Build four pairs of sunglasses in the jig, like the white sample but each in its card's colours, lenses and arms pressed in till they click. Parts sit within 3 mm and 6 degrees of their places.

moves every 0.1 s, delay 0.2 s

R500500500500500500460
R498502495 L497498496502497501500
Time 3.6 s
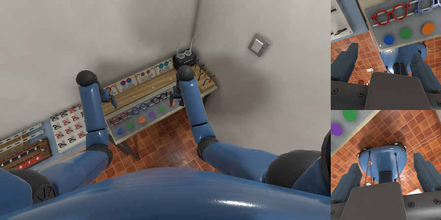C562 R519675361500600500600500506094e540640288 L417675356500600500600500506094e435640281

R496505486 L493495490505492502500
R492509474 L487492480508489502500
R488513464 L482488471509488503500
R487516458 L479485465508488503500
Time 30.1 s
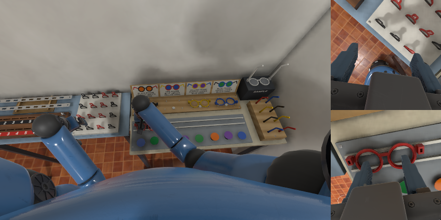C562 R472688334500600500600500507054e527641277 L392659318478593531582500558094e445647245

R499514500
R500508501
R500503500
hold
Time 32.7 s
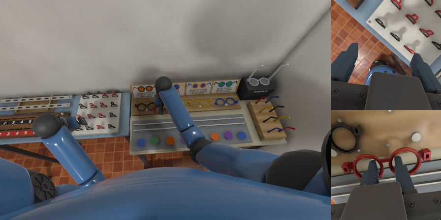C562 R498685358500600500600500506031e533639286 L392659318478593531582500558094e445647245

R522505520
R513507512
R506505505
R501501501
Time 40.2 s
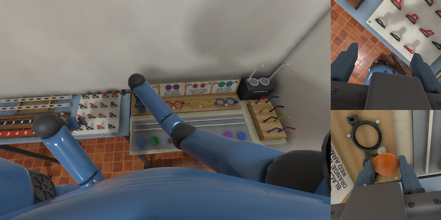C562 R464685363501600499506499400045e513624301 L392659318478593531582500558094e445647245

R498501502
hold
hold
R500507500
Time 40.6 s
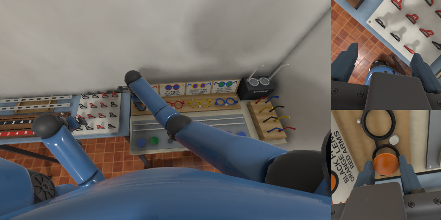C562 R462686366500600500506500400045e511621303 L392659318478593531582500558094e445647245

R499514500
R499513499
R500508500
R501505500
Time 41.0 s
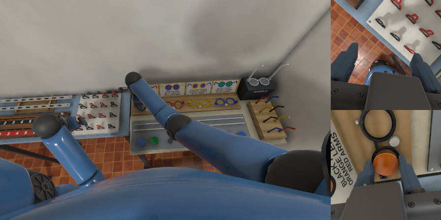C562 R462690366500600500506500400045e511621304 L392659318478593531582500558094e445647245

R500503500500500500510
R500501500500500500505
hold
hold
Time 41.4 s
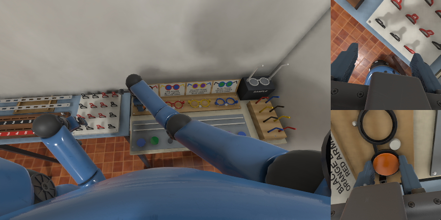C562 R462692366500600500506500400045e510620304 L392659318478593531582500558094e445647245

hold
hold
hold
R500497499
R501495499500500500460
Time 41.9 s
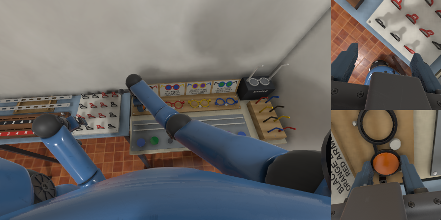C562 R462692366500600500506500400050e510620304 L392659318478593531582500558094e445647245

R501496500500500500460
R500499500500500500472
hold
hold
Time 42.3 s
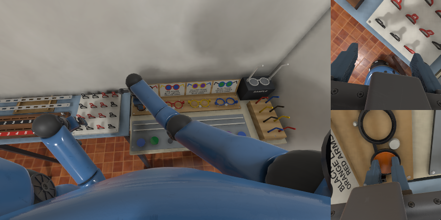C562 R462691366500600500506500400007e511621304 L392659318478593531582500558094e445647245

hold
hold
R500503500
R500507500
R500509499
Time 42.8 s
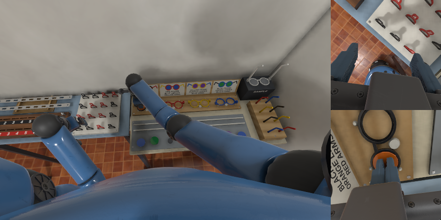C562 R462691366500600500506500400005e511621304 L392659318478593531582500558094e445647245

R501512499
R501515498
R501518498
hold
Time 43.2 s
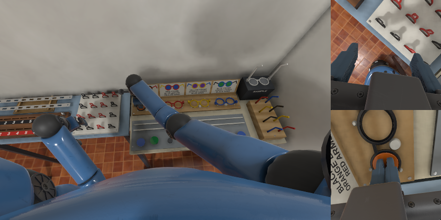C561 R461693367500600501506501400005e510620305 L392659319478592531582500558094e444647246

hold
R501504498
R501491497499500500540
R501481491500500500540
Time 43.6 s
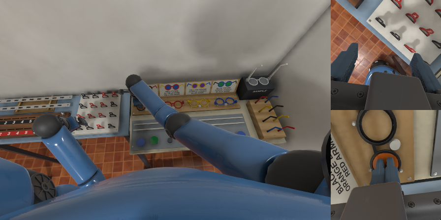C561 R461693367500600501506501400005e509620306 L392659319478592531582500558094e444647246

R502478480500500500540
R504486464500500500540
R504494452500500500540
R504500446500500500533
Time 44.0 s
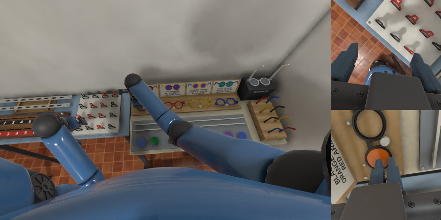C562 R462686359500600500506500400016e513625299 L392659318478593531582500558094e445647244

R503501445
R504501445
R504500445
R504500447
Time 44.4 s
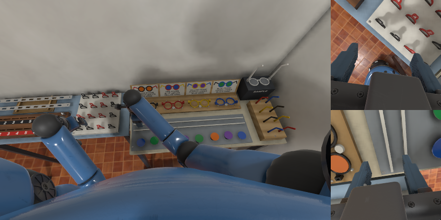C562 R463685336500600501506501400057e520636283 L392659318478593531582500558094e445647245

R504502451
R503506464
R502509479
R501507492
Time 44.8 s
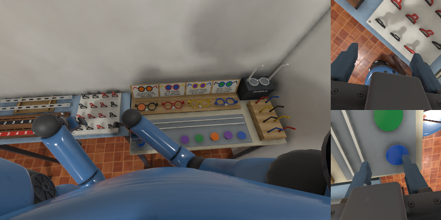C562 R465686315500600501506501400057e528643270 L392659318478593531582500558094e444647245

R500503498
hold
hold
R500506500
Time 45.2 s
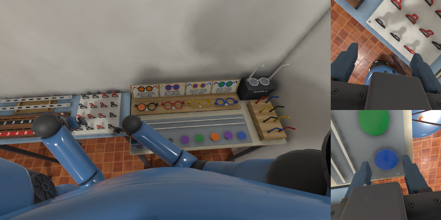C562 R465688311500600500506500400057e531644267 L392659318478593531582500558094e445647245

R499513499
R499512499
R500507500
hold
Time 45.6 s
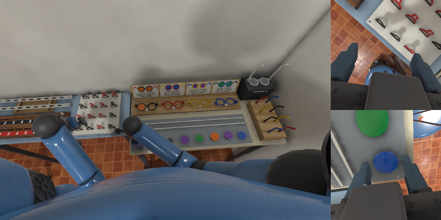C562 R465692311500600500506500400057e531644267 L392659318478593531582500558094e445647245

R500501500
R500500500500500500484
hold
hold
hold
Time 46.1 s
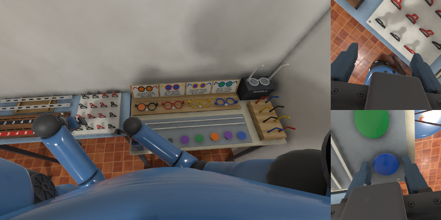C562 R465693311500600500506500400057e531644267 L392659318478593531582500558094e445647245

hold
hold
R500498500
R501488501500500500495
R503479504
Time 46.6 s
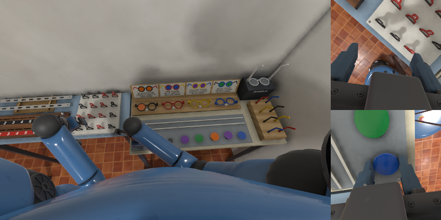C562 R465693311500600500506500400045e531644267 L392659318478593531582500558094e445647245

R508481513
R515487523
R521493534
R526498541
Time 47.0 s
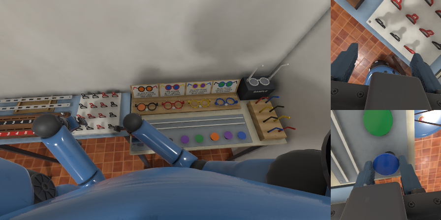C562 R467686314500600500506500400045e531644268 L392659318478593531582500558094e445647245

R528500544
R529500544
R528500544
R528500544
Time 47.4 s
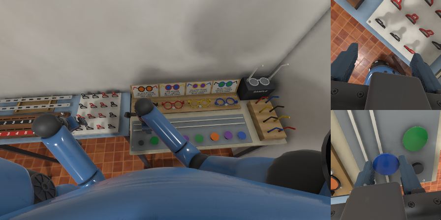C562 R478685330500600500506500400045e531643274 L392659318478593531582500558094e445647245

R528499545
R528500544
R527500542
R525500538
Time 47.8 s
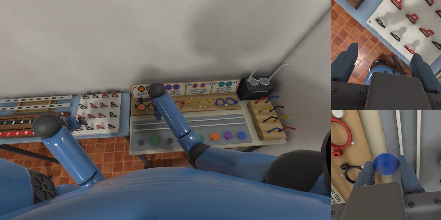C562 R490685350500600500506500400045e532640283 L392659318478593531582500558094e445647245

R518503528
R511505518
R505503508
hold
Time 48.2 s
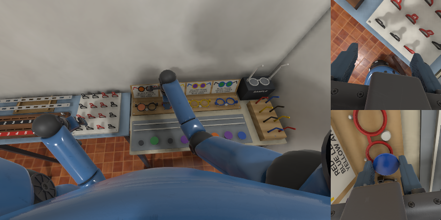C562 R501685366500600500506500400045e533636293 L392659318478593531582500558094e445647245

R500500499
hold
R500501500
R500507500
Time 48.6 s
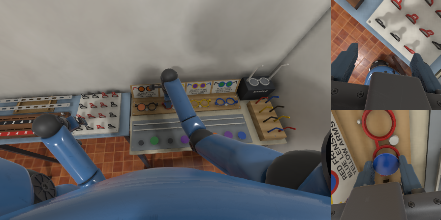C562 R502686368500600500506500400045e533635295 L392659318478593531582500558094e445647245

R499513499
R499513499
R500509500
R500505500
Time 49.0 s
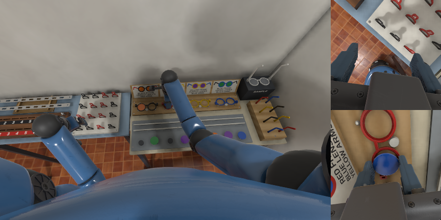C562 R502689368500600500506500400045e533635295 L392659318478593531582500558094e445647245

R500503500500500500510
R500501499500500500505
hold
R500500500
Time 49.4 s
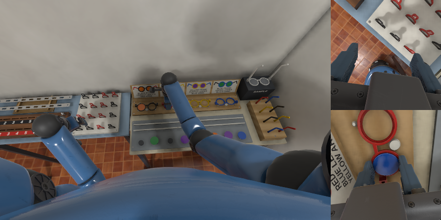C562 R502692368500600500506500400045e533635295 L392659318478593531582500558094e445647245

hold
hold
hold
R500497500
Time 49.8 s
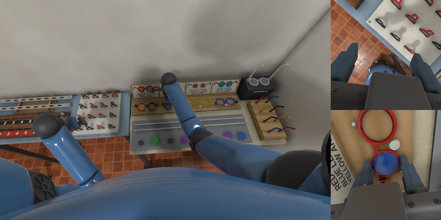C562 R502692368500600500506500400050e533635295 L392659318478593531582500558094e445647245

R500495500500500500460
R500496499500500500460
R500498499500500500472
R500500500
hold
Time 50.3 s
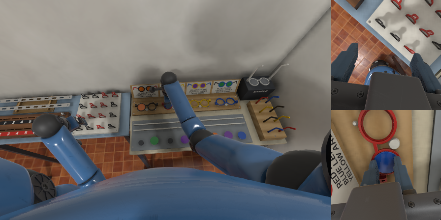C562 R502691368500600500506500400021e533635294 L392659318478593531582500558094e445647245

hold
R500500500
R500503500
R500507499
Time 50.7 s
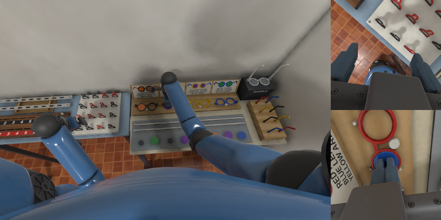C562 R502691368500600500506500400005e533635294 L392659318478593531582500558094e445647245

R500509499
R500511499
R500515498
R501516498
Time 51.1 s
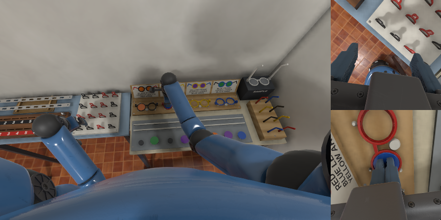C561 R502692369500600501506501400005e533635295 L392659318478593531582500558094e445647245

R501517498
hold
hold
R501505498
R501494497498500500540
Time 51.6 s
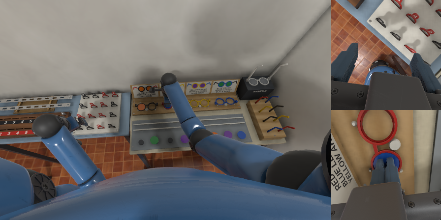C561 R502693370500600501506501400005e533635296 L392659319478592531582500558094e445647246

R503483492499500500540
R505476486500500500540
R510483474500500500540
R515493464500500500540
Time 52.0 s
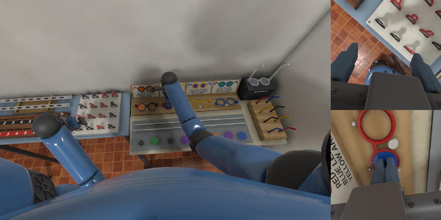C562 R503689366500600500506500400005e534636292 L392659318478593531582500558094e445647244

R518499458500500500533
R520501456
R520501455
R520500454
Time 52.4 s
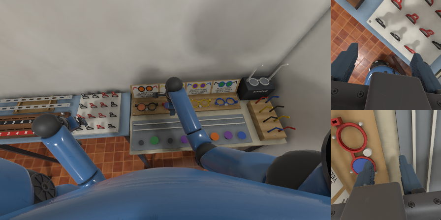C562 R508685353500600500506500400052e539642281 L392659318478593531582500558094e445647245

R519500454
R519501454
R518501457
R516502462
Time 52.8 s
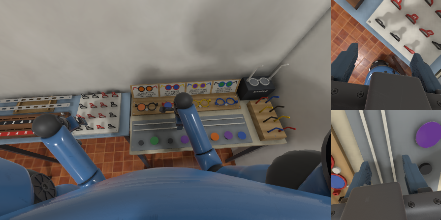C562 R517685332500600500506500400057e547647261 L392659318478593531582500558094e445647245

R511506473
R506509485
R503506494
hold
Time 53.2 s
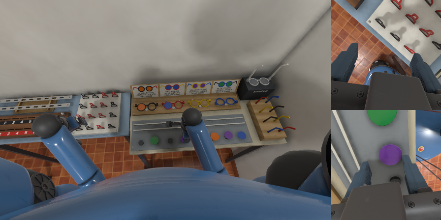C562 R523686316500600500506500400057e554646245 L392659318478593531582500558094e444647245

hold
hold
R499508501
R499514501
